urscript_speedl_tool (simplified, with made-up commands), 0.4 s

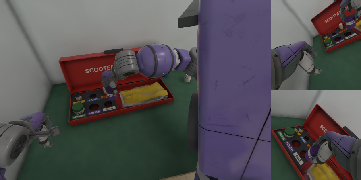R -112 427 460, -3 100 4, -65 -5 76, 38, tips 14 19 124, 24 72 125, 6 72 125, -10 44 55. L -279 407 222, -4 100 8, 46 9 -88, 43, tips 14 -17 124, 21 -76 125, 4 -76 125, -13 -77 122. Base. Camera 550, 0 68 73, 100 0 0

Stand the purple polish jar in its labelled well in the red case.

right: speedl(in_tool([0.140, 0.067, 0.034, 0.02, 0.02, -0.08]), a=5)
right: rq_move(194)
right: set_thumb([0.000, 0.000, 0.000])
right: set_index([0.000, 0.000, 0.000])
right: set_middle([0.000, 0.000, 0.000])
right: set_ring([0.000, 0.000, 0.000])
left: speedl(in_tool([0.000, 0.000, 0.000, 0.00, 0.00, 0.00]), a=5)
left: rq_move(140)
left: set_thumb([0.000, 0.000, 0.000])
left: set_index([0.000, 0.000, 0.000])
left: set_middle([0.000, 0.000, 0.000])
left: set_ring([0.000, 0.000, 0.000])
set_base([0.000, 0.000, 0.000])
